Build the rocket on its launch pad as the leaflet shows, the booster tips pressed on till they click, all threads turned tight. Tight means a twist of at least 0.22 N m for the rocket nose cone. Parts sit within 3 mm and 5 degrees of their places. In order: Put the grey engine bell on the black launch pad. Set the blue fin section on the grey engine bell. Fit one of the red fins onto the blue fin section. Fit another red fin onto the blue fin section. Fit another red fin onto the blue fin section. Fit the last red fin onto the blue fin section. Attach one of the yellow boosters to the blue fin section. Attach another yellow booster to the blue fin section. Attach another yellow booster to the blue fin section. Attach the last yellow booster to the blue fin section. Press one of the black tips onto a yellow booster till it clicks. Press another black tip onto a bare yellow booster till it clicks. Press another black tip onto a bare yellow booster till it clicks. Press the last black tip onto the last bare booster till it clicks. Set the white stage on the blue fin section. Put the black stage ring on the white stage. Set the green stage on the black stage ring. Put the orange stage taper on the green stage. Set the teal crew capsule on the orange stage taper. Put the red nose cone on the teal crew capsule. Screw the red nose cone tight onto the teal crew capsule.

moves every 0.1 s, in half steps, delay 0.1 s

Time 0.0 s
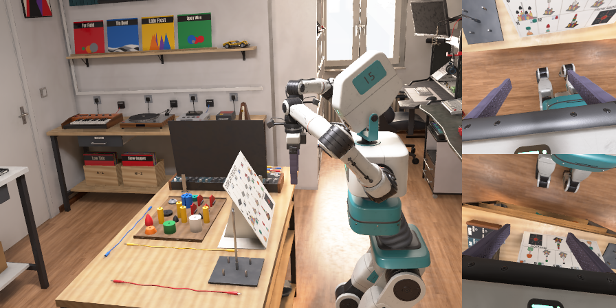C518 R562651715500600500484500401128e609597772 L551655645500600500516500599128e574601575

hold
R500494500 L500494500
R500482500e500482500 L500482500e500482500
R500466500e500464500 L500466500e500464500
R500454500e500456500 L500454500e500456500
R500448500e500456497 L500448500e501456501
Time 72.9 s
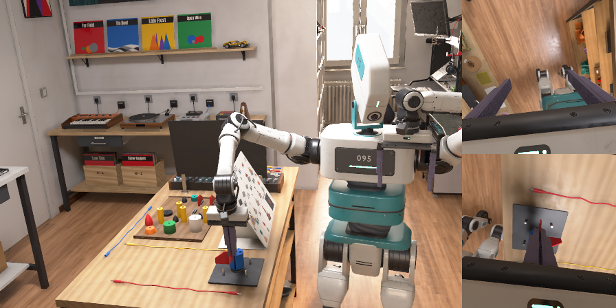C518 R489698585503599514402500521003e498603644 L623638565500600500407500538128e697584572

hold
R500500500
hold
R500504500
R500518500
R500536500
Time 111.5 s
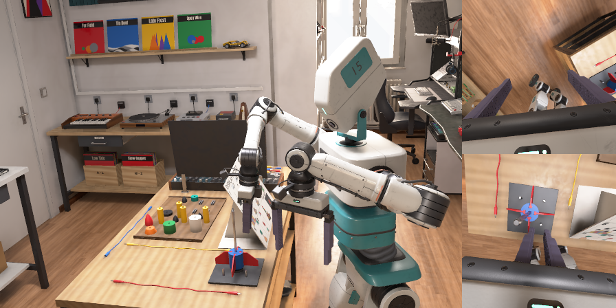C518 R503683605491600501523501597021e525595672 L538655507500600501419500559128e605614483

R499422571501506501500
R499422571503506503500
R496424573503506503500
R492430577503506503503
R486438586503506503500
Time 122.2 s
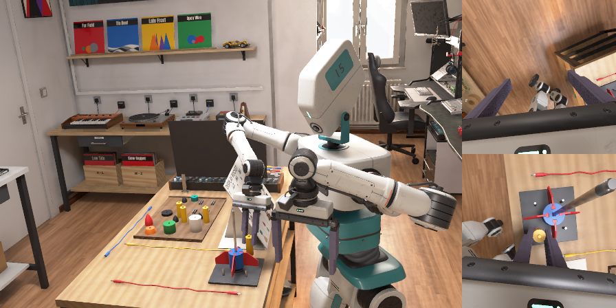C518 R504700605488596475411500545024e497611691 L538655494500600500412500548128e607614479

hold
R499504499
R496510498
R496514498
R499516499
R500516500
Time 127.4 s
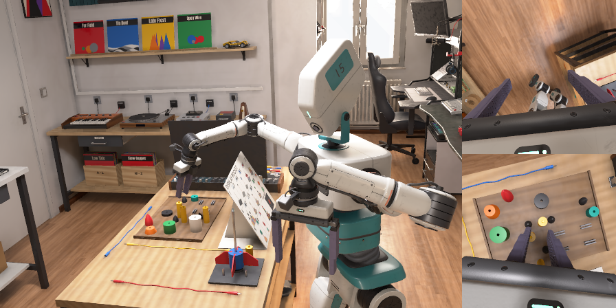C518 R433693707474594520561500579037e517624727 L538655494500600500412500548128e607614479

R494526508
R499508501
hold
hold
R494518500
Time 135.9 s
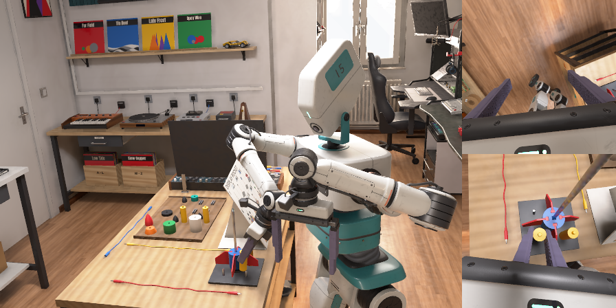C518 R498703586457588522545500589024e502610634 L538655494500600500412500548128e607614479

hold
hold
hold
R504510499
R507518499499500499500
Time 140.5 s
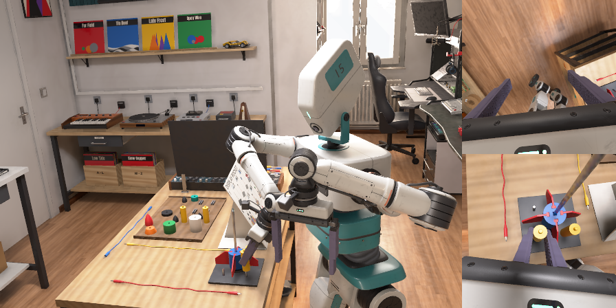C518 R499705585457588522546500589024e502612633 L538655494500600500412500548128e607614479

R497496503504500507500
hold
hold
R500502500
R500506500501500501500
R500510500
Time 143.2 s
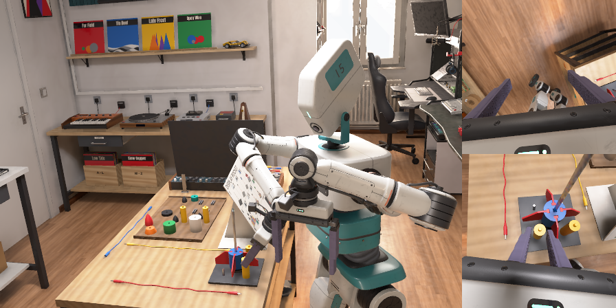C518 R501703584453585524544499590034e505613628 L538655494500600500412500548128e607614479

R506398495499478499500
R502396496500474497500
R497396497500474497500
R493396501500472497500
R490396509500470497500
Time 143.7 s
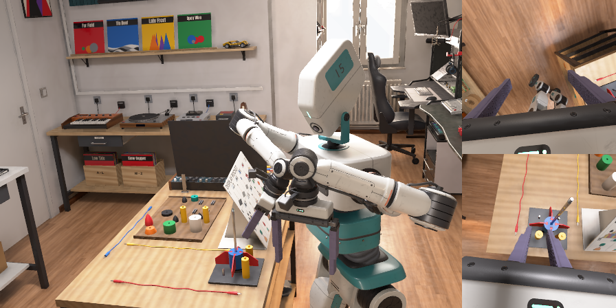C518 R502675583451586512523500597034e506598639 L538655494500600501412500548128e607614479

R483404523500468494500
R472418541500466494500
R463436558500466497500
R458454570500466497500
R461472567502472496500
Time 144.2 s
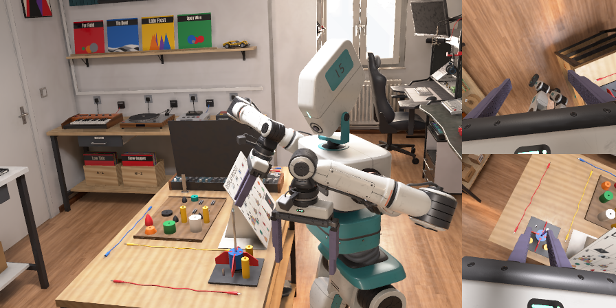C518 R495652593453588496492500600034e504591664 L538655494500600501412500548128e607614479

R469488555503480497500
R480496534501488499500
R491500514
hold
hold
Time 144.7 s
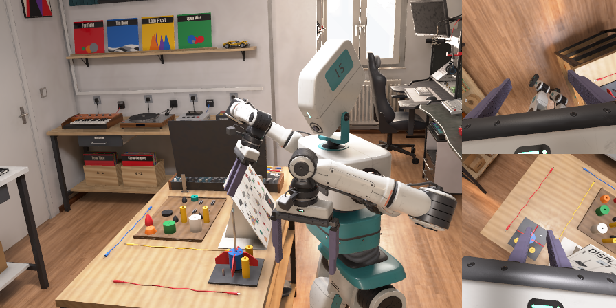C518 R489650604455589490478500598034e502596683 L538655494500600501412500548128e607614479

hold
Re511480501
Re527460506
Re536452508
Re541454506
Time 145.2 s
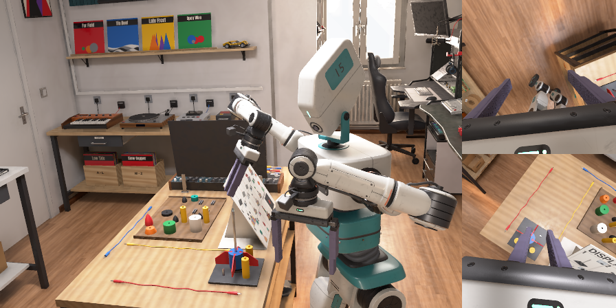C518 R489650604455589490478500598034e505592684 L538655494500600500412500548128e607613479

Re542454505
Re544454501
R500498500e545456500
Re531472499
hold
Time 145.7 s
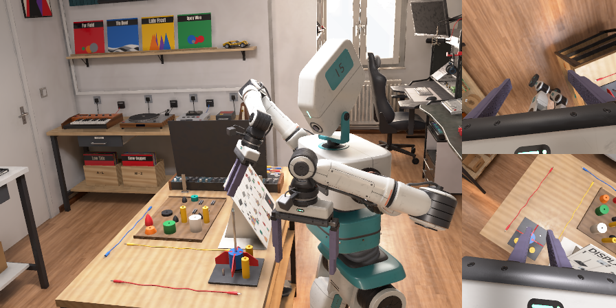C518 R489650604455589490478500598034e516580684 L538655494500600500412500548128e607613479

hold
R487500522500492500500
R474500545501486499500
R461500567500480497500
R453500580500476497500
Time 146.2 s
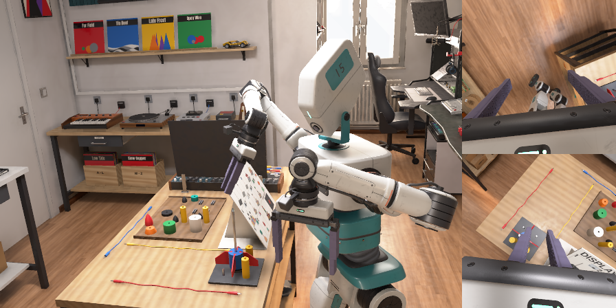C518 R486650610457589487471499596034e517581691 L538655494500600501412500548128e607614479

R451502587502474496500
R450502588503474497500e515564591
R449500589501474499500e523564582
R450498588501474499500e522564569
R450502588503474497500e521558556
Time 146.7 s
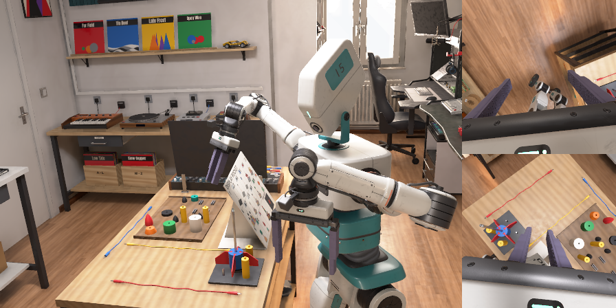C518 R472650634464590477448501586034e519599718 L538655494500600501412500548128e607614479

R450504588504474499500
R451510587504472499500
R451516587503472497500
R453526585503472497500
R454532584504472499500
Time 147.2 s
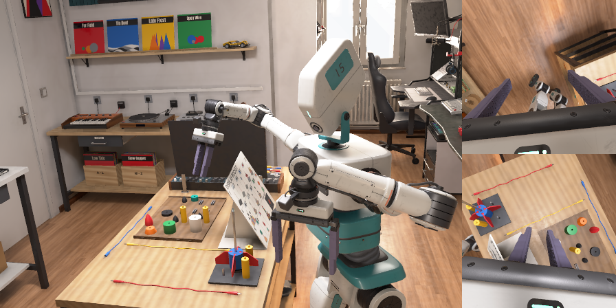C518 R459652658473592470428501569034e524614730 L538655494500600501412500548128e607614479

R457542581504472499500
R456550577504472499500
R459560574503472500500e500512503
R462566569504472502500
R465568566504472502500
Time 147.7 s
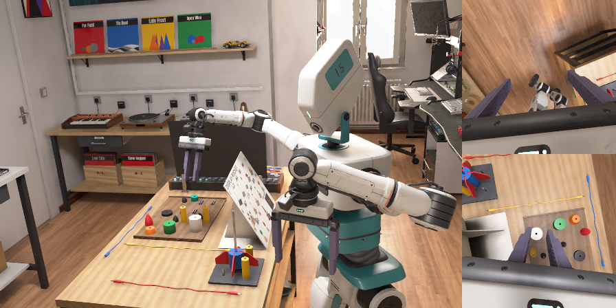C518 R447666680483593466412501548034e525621732 L538655494500600500412500548128e607614479

R467572565504472499503
R465574563504474499500
R465574563503474500500
R469576558504476502500
R472576547504480502500
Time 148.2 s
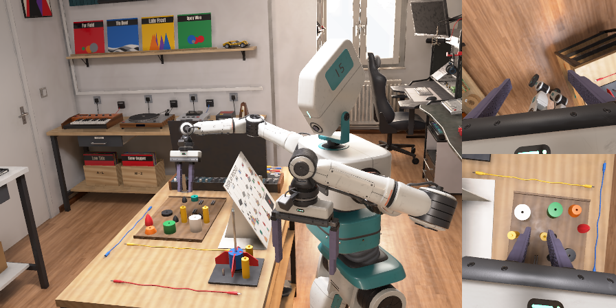C518 R438686697493594466403501524037e519624728 L538655494500600500412500548128e607614479

R482566525503488500500
R493552507
R497528500501498501500
hold
hold
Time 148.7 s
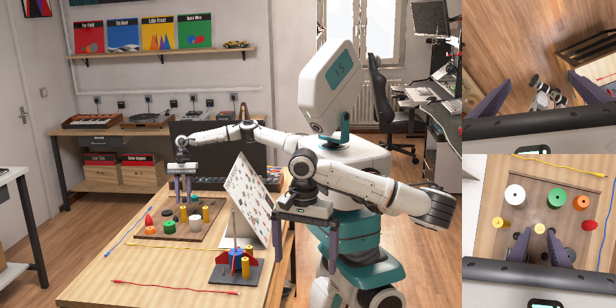C518 R435700702496594466401501515037e513629724 L538655494500600500412500548128e607614479

R497516494
R498534489
R496538487
R498534489
R499528490
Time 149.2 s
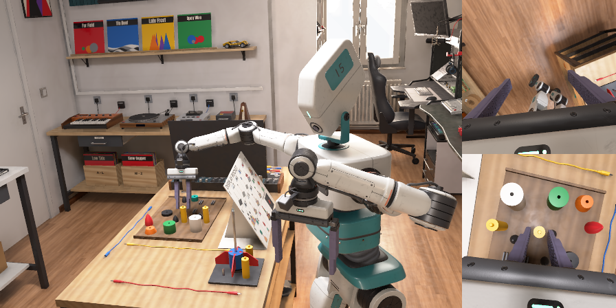C518 R434706699496594467401501516037e512630723 L538655494500600500412500548128e607614479

R499520493
R499510496
hold
hold
R500500500500500500463
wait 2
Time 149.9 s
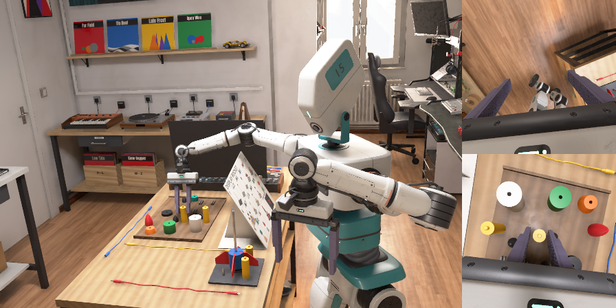C518 R434710698496594467401501516037e511632722 L538655494500600500412500548128e607614479

hold
hold
hold
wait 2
R499482501e506488500
R500460503e504480502
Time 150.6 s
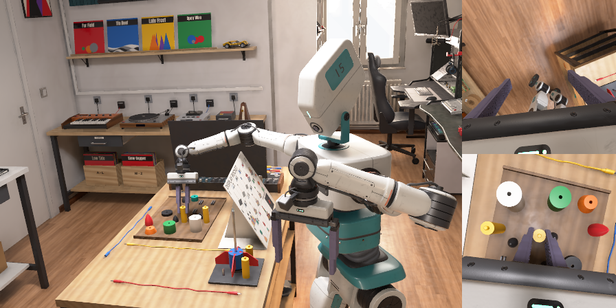C518 R434710698496594467401501516024e511632722 L538655494500600500412500548128e607614479

R501438504e508476503
R506424500500496500500
R510430467500486500500
R515446430500474500500
R518462406501468499500
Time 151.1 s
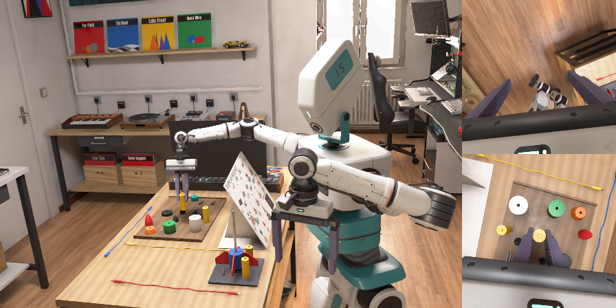C518 R436693694497594466400500509024e512626723 L538655494500600500412500548128e607614479

R520474396500466497500
R521480392499464499500e472480463
R523482394499464499500
R528484394497464500500
R535488396497464500500
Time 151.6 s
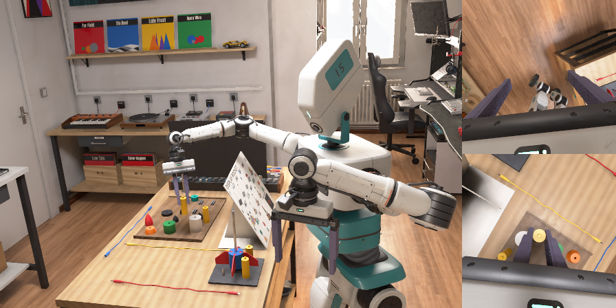C518 R441686665509594468403501475024e506621715 L538655494500600500412500548128e607613479

R542494400500464500500
R549500402500462500500e479488462
R556506407499462499500e484488464
R564512413499464499500
R571518417499464499500
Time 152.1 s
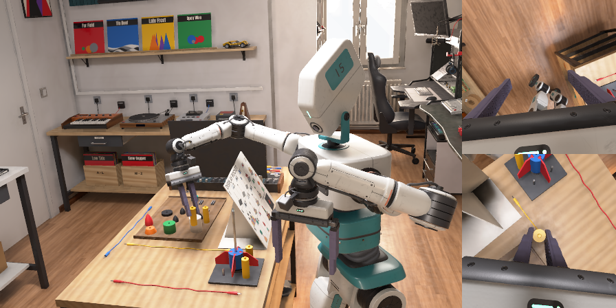C518 R455686639520594473418501443024e500618704 L538655494500600500412500547128e607613479

R575522422497464500500
R576524426497464500500
R576526429499464499500e485500462
R576528432500466500500e483500454
R571530436500470500500e484502452
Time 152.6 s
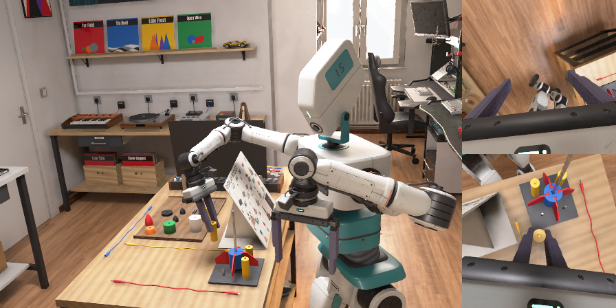C518 R475692618528594481442501419024e496618695 L538655494500600500412500548128e607613479

R552536453499478499500
R531538472499486499500
R513524488
hold
R499500501500500500500
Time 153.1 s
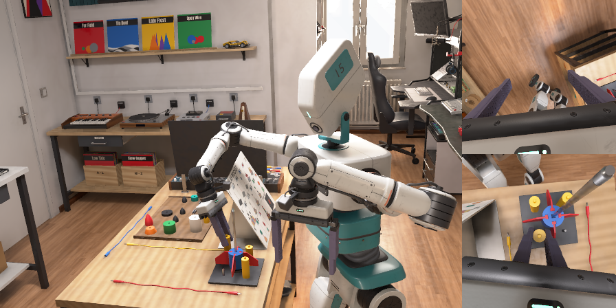C518 R485700608531594485455501411024e493621686 L538655494500600500412500548128e607614479

hold
hold
R500502500
R500504500501500501500
R499510501
R499514501
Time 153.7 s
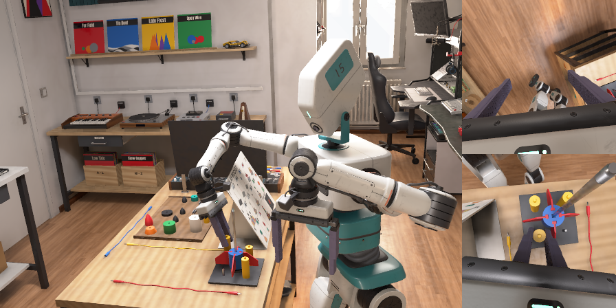C518 R485701609531594486455501411024e493621686 L538655494500600500412500548128e607614479

R500518500
R500518500
R500524500
R500530500
R500528500
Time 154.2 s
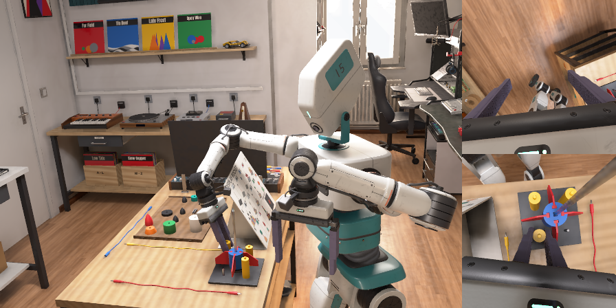C518 R485707609531594485455501411024e492623686 L538655494500600500412500548128e607614479

R499520501
hold
hold
hold
R501504501500500500510
hold
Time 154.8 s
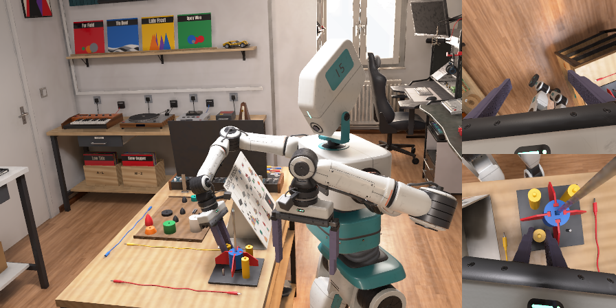C518 R485710609531594485455501411024e492625685 L538655494500600500412500548128e607614479

hold
R500502500
R497496500
R493476504
R482454510
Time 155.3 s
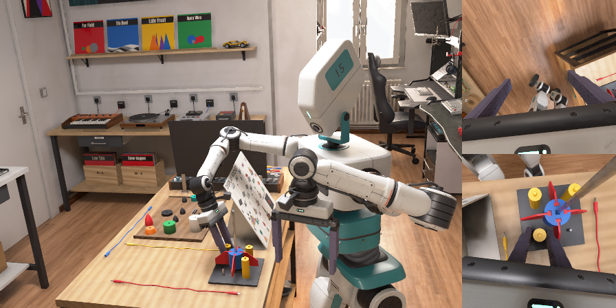C518 R485709609531594486455501411034e492625685 L538655494500600500412500548128e607614479

R469444525500504500500e510472520
R457446544500506500500e513474529
R449462562500510500500e515486540
R444480575500512500500
R440488580500514500500
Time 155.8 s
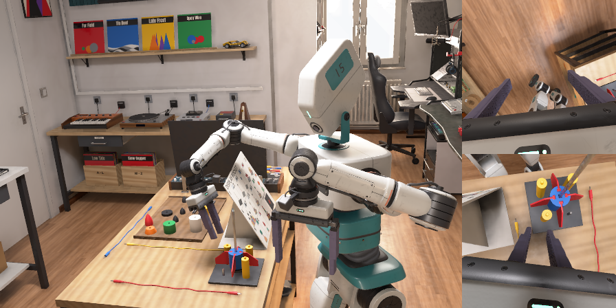C518 R474697620530594483450501414034e494620692 L538655494500600500412500548128e607614479

R440488583500514500500
R446490586501514499500
R453492588503514500500
R460492590501516501500e522496539
R467492595501516501500
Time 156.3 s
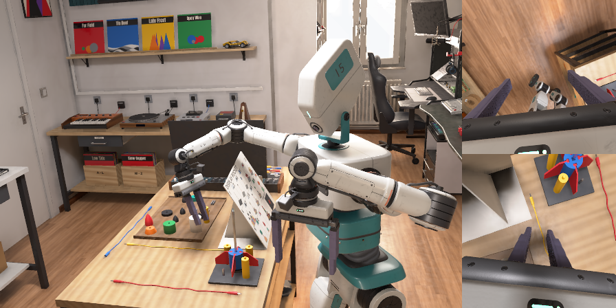C518 R460694644527594480438501421034e499622704 L538655494500600501412500548128e607614479

R475494598500514500500
R482496600501514499500
R490496600503514500500
R499496600501514501500
R505498601500514500500
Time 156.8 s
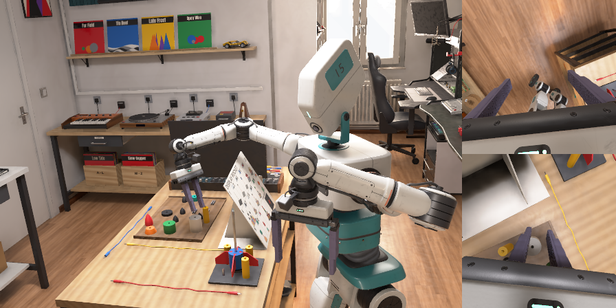C518 R455692671524594476428501431034e506624716 L538655494500600501412500548128e607614479

R509502600500514500500
R509510594501514499500e534506534
R511518584501512499500
R507530553500508500500
R506540522
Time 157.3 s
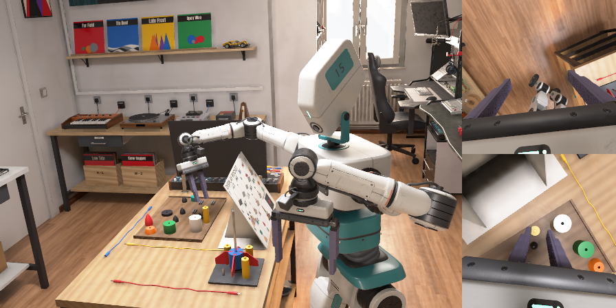C518 R457695696521594473420500441034e516627727 L538655494500600501412500548128e607613479

R504526504
R500508500503500500500
R500500500
hold
R501504499
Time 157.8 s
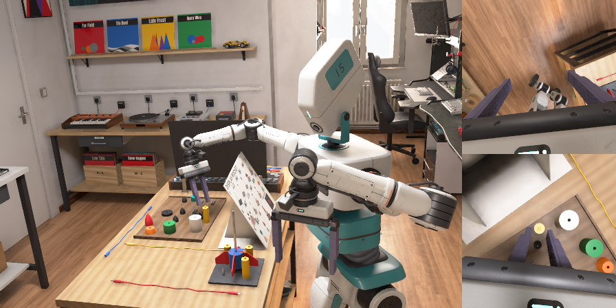C518 R458700697521594473419501441034e517629728 L538655494500600500412500548128e607614479

R503516495
R508532490
R509536489
R508534490
R506528492
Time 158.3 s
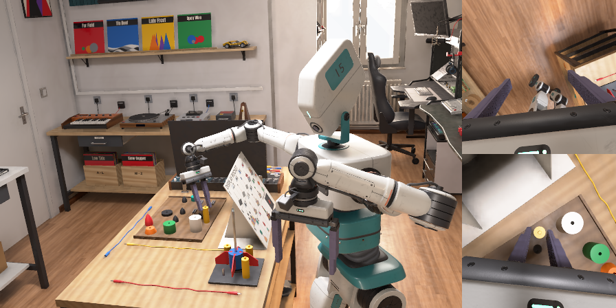C518 R459706695521594473419501441034e518630729 L538655494500600500412500548128e607614479

R505522493
R503512497
hold
hold
R500500500500500500466
hold
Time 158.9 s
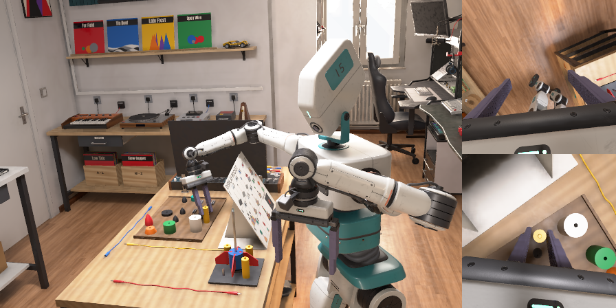C518 R460710694521594473419501441034e518631729 L538655494500600500412500548128e607614479

hold
hold
hold
hold
R499482501
R497462503
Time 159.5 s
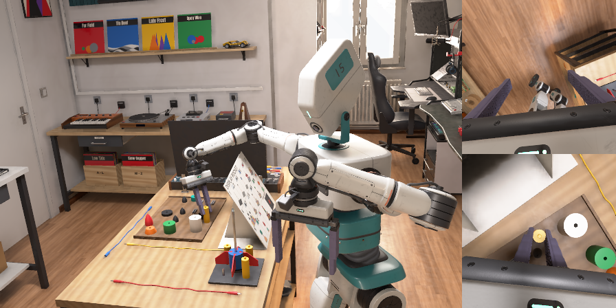C518 R460710694521594473419501441024e518631729 L538655494500600500412500548128e607614479

R494440503
R493428498500498500500
R495434467500490500500e487474485
R498450432499482499500e472472472
R501468408500478497500e462476461
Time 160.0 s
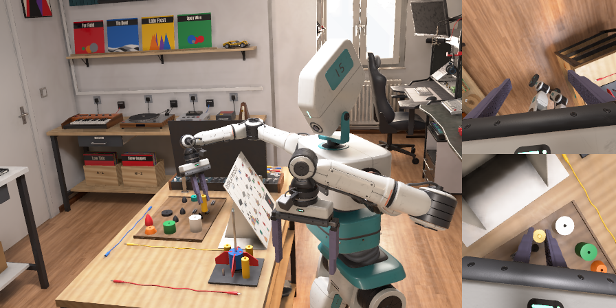C518 R459695692521594474421500439024e517627728 L538655494500600500412500548128e607613479

R501482400500476500500e457480455
R503488395499474501500
R501488394499476501500
R501486394499476499500
R503488395499476499500
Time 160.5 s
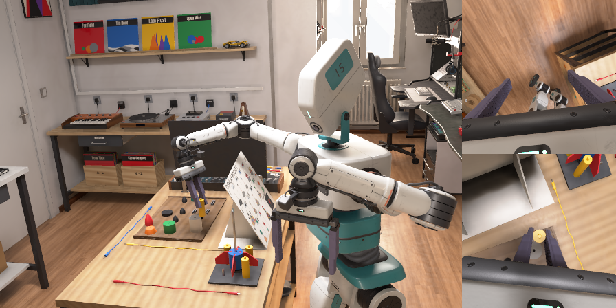C518 R459689665527594479437501422024e506622715 L538655494500600500412500548128e607613479

R501488397500476500500e460486426
R501488397499474501500e463484420
R501486397499474501500e466488415
R503488395499476501500e471494411
R508494396500476500500e478500410
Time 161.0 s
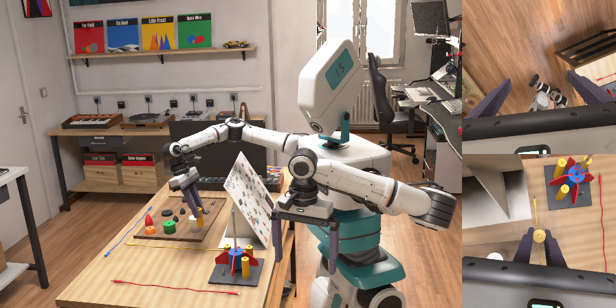C518 R459685636532594486458501409024e495618694 L538655494500600500412500548128e607613479

R517500396499474499500e484500407
R527506401499472501500
R535514404499472501500
R546522410499472501500
R553530418500472500500
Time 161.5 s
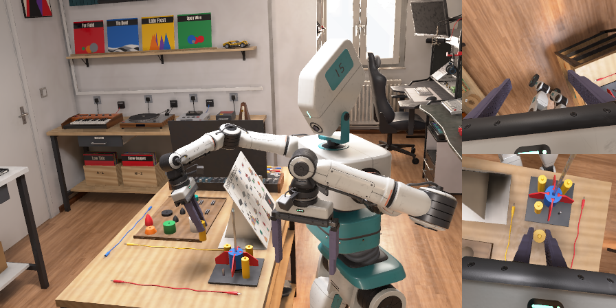C518 R465686608534594495482501402024e491619669 L538655494500600500412500548128e607614479

R560540430500474500500
R563544441497478500500
R546546461497484500500
R525542480499492499500
R510528491
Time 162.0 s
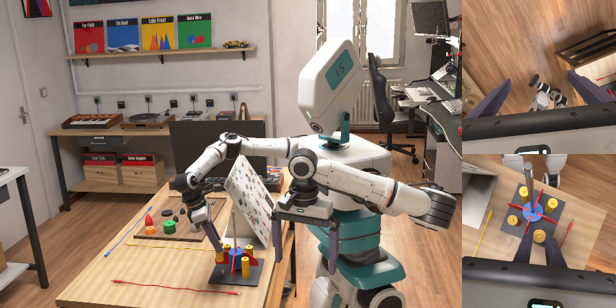C518 R480697591534594502504501400024e491624655 L538655494500600500412500548128e607614479

hold
R500500500
hold
hold
R500500503500500503500
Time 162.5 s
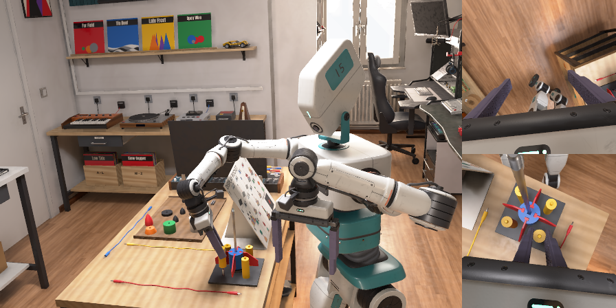C518 R481700589535594502505500400024e491626654 L538655494500600500412500548128e607614479

R501504501
R501510501e501494501
R500514500e501498499
R500516500
R500518500
